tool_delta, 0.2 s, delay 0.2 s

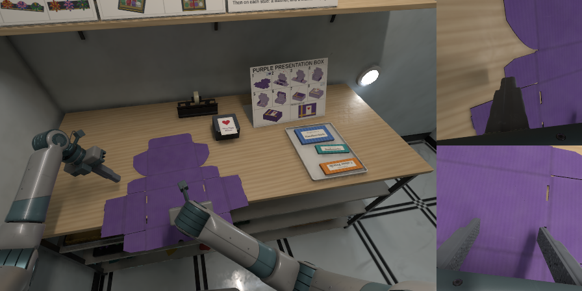R -100 733 328, -14 86 49, 97 3 23, 90. L -400 707 437, 39 92 8, 89 -40 21, 0. Base. Camera 1577, 0 76 65, 100 0 0

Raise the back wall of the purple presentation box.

R430452493497529499500 L527500483461500501500
